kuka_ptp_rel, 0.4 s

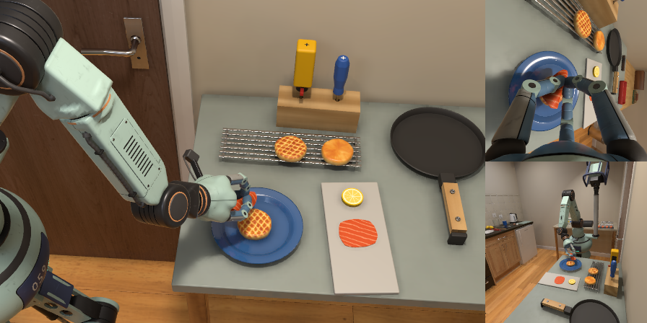R joints 1 21 129 106 41 -94, 465 147 87, 46 62 -64, 88 -25 40, 0, tips 0 -9 146, 4 1 143, -6 6 145. Torso joints 263. Base. Camera 560 -564 1039, -9 64 -76, 99 14 0

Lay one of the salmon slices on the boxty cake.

PTP_REL {A1 1.49, A2 4.69, A3 -3.02, A4 -0.27, A5 0.96, A6 -1.45}
